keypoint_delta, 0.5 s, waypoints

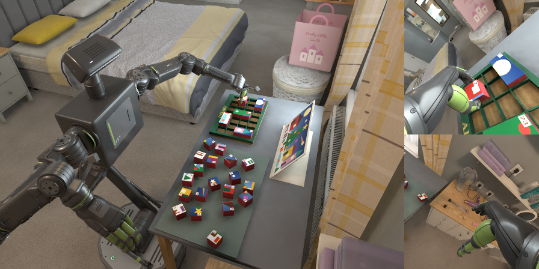R -254 732 418, 0 100 -1, 93 0 -36, 96, tips 15 -12 123, 21 106 124, 4 106 125, -13 107 122, -28 104 102. L 197 1071 1459, -4 99 11, -37 9 -92, 41, tips 15 -18 124, 23 -74 125, 6 -74 125, -10 -42 56, -22 -41 51. Base. Camera 1909, -3 68 73, 100 4 0

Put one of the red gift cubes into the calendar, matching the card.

R500500500500500500500500500t500500500 L500513500509499505498504478t501486498i499506499m500508498r500500500l500500500 B500500500
